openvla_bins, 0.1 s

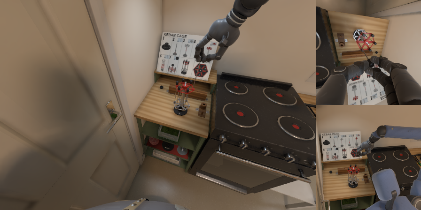R 218 -227 578, -25 36 90, -88 -46 -6, 0, tips 0 -10 176, 15 15 178, -15 -1 173. Base. Camera 655, 0 -70 -71

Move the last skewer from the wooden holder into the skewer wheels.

128 130 130 128 128 128 0 128 128 128 128 128 128 128 128 128 128 128 128
